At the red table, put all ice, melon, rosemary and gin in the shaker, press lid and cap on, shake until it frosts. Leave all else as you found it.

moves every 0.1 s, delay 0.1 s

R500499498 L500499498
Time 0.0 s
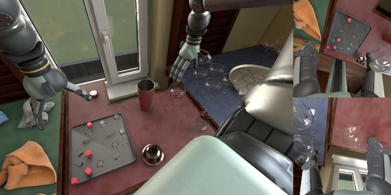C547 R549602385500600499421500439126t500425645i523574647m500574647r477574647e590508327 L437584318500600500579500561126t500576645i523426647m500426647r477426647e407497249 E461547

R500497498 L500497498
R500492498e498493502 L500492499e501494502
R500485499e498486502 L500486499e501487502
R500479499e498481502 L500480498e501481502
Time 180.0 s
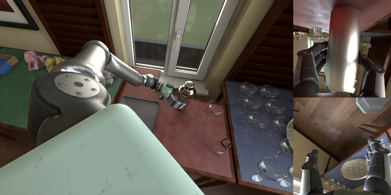C553 R655601180499600500440500580126t500425645i523574647m500574647r477574647e596506139 L556659366587526459543500590069t500545645i523459647m500458646r477458646e451578362 E552553

L499474499504500498500
L500479499511500495500
L499488499517501492500
L499493499520501490500
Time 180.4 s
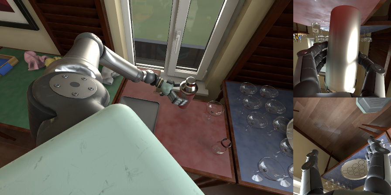C553 R655601180499600500440500580126t500425645i523574647m500574647r477574647e596506139 L556651366588526461543490590069t500545645i523459647m500458646r477458646e447572363 E552553

L499494499521500490500
L499494499520500491500
L499493498520500490500e499498500
L499493498520500490500e501500500
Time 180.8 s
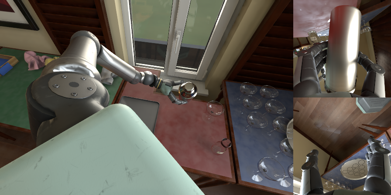C553 R655601180499600500440500580126t500425645i523574647m500574647r477574647e596506139 L556649366592523469539454580069t500545645i523459647m500458646r477458646e444571362 E552553

L499493499520500490500e501501500
R499500499 L499494499520500491500
L499493499520500491500
L499494499520500490500
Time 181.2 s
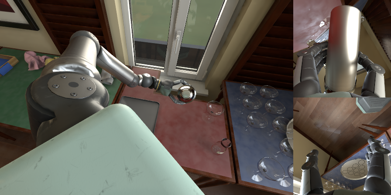C553 R655601180499600500440500580126t500425645i523574647m500574647r477574647e596507139 L556647366595519474531430565069t500545645i523459647m500458646r477458646e444571362 E552553

L499494499520500490500
L499494499521500490500
L499494499519500491500
L499495499515500493500
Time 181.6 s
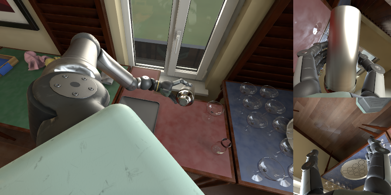C553 R655601180499600500440500580126t500425645i523574647m500574647r477574647e596507139 L556644366597510480517408536069t500545645i523459647m500458646r477458646e445574362 E552553

L499496499511500495500
L499497499506500497500
hold
hold
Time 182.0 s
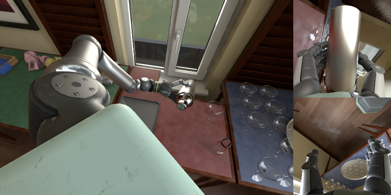C553 R655601180499600500440500580126t500425645i523574647m500574647r477574647e596506139 L556644365598507481511403523069t500545645i523459647m500458646r477458646e445575361 E552553

hold
hold
hold
hold
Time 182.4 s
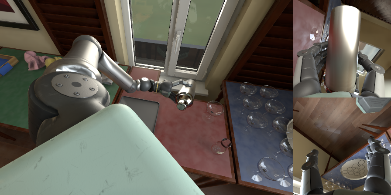C553 R655601180499600500440500580126t500425645i523574647m500574647r477574647e596506139 L556643366598507481511403523069t500545645i523459647m500458646r477458646e445575361 E552553

hold
hold
hold
hold
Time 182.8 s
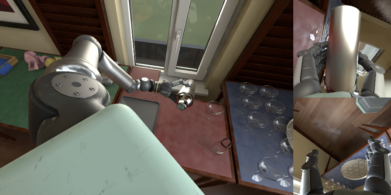C553 R655601180499600500440500580126t500425645i523574647m500574647r477574647e596506139 L556643365598507481511403524069t500545645i523459647m500458646r477458646e445575361 E552553

hold
hold
hold
L479486456492509495500e490496498
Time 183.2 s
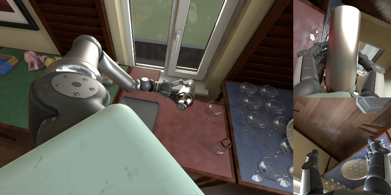C553 R655601180499600500440500580126t500425645i523574647m500574647r477574647e596507139 L556643365598507481511403524069t500545645i523459647m500458646r477458646e445575361 E552553

L466477427486515492500
L490493480497503498500
L520511545509491504500
L506501512502499501500
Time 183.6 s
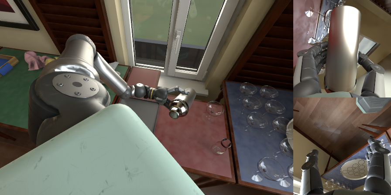C553 R655601180500600500440500580126t500425645i523574647m500574647r477574647e597507140 L551640355597501474509405529069t500545645i523459647m500458646r477458646e444575362 E552553

L480487456491509496500e490497498
L492496488498501499500
L518510543509491504500
L505500512502498501500
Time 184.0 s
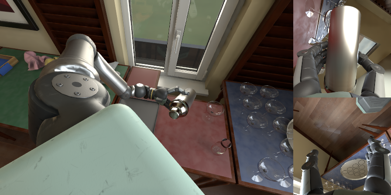C553 R655601180499600500440500580126t500425645i523574647m500574647r477574647e596507139 L551640356597501474509405529069t500545645i523459647m500458646r477458646e444574362 E552553

L479486454490509495500
L493497489498501499500e499499500
L520511545510491505500
L506500511503499501500
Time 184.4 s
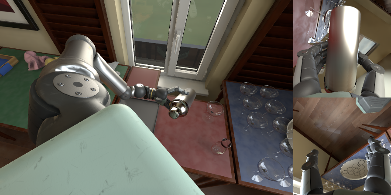C553 R655601180499600500440500580126t500425645i523574647m500574647r477574647e596507139 L549640351596499472509406532069t500545645i523459647m500458646r477458646e441574361 E552553

L479487455491509495500
L493496488498501499500
L519510544509491505500e516503504
L505500511502499501500e509500503
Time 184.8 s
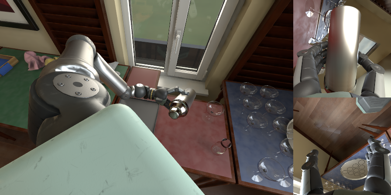C553 R655601180499600500440500580126t500425645i523574647m500574647r477574647e596507139 L549640351596500472509405531069t500545645i523459647m500458646r477458646e441574361 E552553

L479487455491509495500
L493496488498501499500
L519509545509491505500
L505500511502499501500
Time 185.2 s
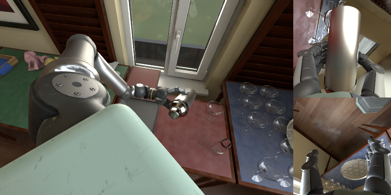C553 R655601180499600500440500580126t500425645i523574647m500574647r477574647e597507139 L551640355597501474509405529069t500545645i523459647m500458646r477458646e444574362 E552553

L479487454491509495500
L494497489498501499500e499499500
L519510544509491505500e518502505
L506500511502498501500
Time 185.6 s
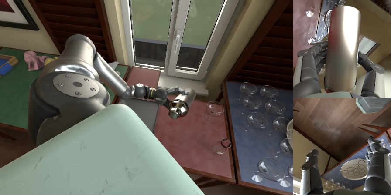C553 R655601180499600500440500580126t500425645i523574647m500574647r477574647e597507139 L551640356596501474509405529069t500545645i523459647m500458646r477458646e445574362 E552553

L479486454491509495500
L493496489498501499500
L519510545509491504500
L506501512502499501500
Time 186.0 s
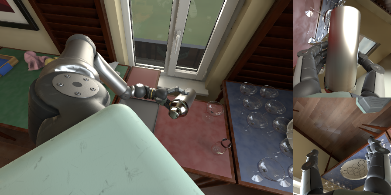C553 R655601180499600500440500580126t500425645i523574647m500574647r477574647e597507139 L551640355597501474509405529069t500545645i523459647m500458646r477458646e444574362 E552553

L480487455491509496500e490497498
L494496489499501499500e501498501
L519509545510491504500
L506500512502498501500
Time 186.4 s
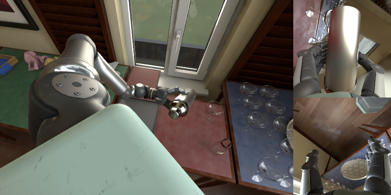C553 R655601180499600500440500580126t500425645i523574647m500574647r477574647e597507139 L551640355596501473509405529069t500545645i523459647m500458646r477458646e444574362 E552553

L480487456491509495500
L494496489498501499500
L519510544509491505500
L506500512502498501500e507501502
